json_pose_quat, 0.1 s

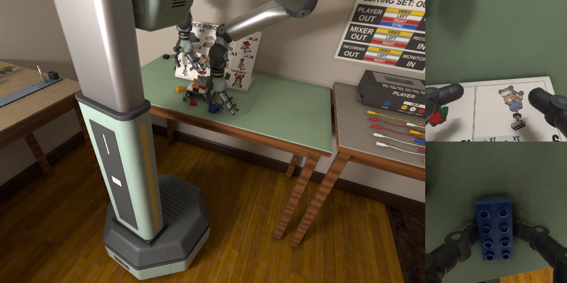R 301 -131 761, 0 -2 -100, -1 -100 2, 29, tips 0 -24 145, 23 99 133, 0 22 147, -23 103 129. L 462 158 817, 0 0 -100, -4 100 0, 60, tips 0 40 137, 23 -103 129, 0 -38 139, -23 -102 129. Base. Camera -510 -574 1299, 68 37 -63, 52 -85 7
{"right": {"position": [0.301, -0.131, 0.761], "rotation": [0.009, 1.000, -0.007, 0.002], "gripper": 0.029, "thumb": [0.000, -0.024, 0.145], "index": [0.023, 0.099, 0.133], "middle": [0.000, 0.022, 0.147], "ring": [-0.023, 0.103, 0.129]}, "left": {"position": [0.462, 0.158, 0.817], "rotation": [0.002, -0.022, 1.000, -0.002], "gripper": 0.060, "thumb": [0.000, 0.040, 0.137], "index": [0.023, -0.103, 0.129], "middle": [0.000, -0.038, 0.139], "ring": [-0.023, -0.102, 0.129]}, "base": [0.000, 0.000, 0.000]}

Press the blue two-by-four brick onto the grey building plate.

{"right": {"gripper": 0.012, "thumb": [0.000, -0.009, 0.139], "index": [0.023, 0.099, 0.132], "middle": [0.000, 0.000, 0.137], "ring": [-0.023, 0.098, 0.133]}, "left": {"thumb": [0.000, 0.039, 0.137], "index": [0.023, -0.102, 0.129]}}
